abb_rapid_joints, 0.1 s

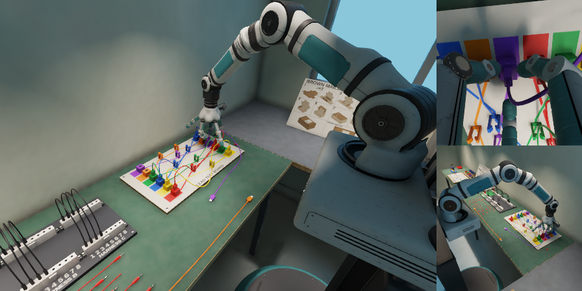R joints 24 62 72 0 46 -139, 657 -259 831, 0 0 -100, -43 90 0, 101, tips 0 -29 147, 27 -9 147, 69 95 129, -17 23 147, -112 -36 129. Torso joints 735. Base. Camera 162 532 1367, 41 -74 -54, -85 -52 7
MoveAbsJ [23.6,61.8,71.9,0.1,46.3,-139.2], vmax, fine, tool0;
g_MoveTo 100.7;
Set_thumb [0.0,-28.8,146.9];
Set_index [26.6,-8.5,146.6];
Set_middle [69.3,95.3,129.3];
Set_ring [-16.5,23.0,147.2];
Set_little [-111.6,-36.4,129.2];
Set_torso [735.2];
Set_base [0.0,0.0,0.0];

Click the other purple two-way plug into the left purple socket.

MoveAbsJ [23.6,61.6,71.8,0.1,46.6,-139.2], vmax, fine, tool0;
g_MoveTo 100.9;
Set_thumb [0.0,-28.1,146.6];
Set_index [27.7,-9.0,147.4];
Set_middle [69.3,95.3,129.4];
Set_ring [-16.7,23.7,147.2];
Set_little [-111.1,-36.2,129.6];
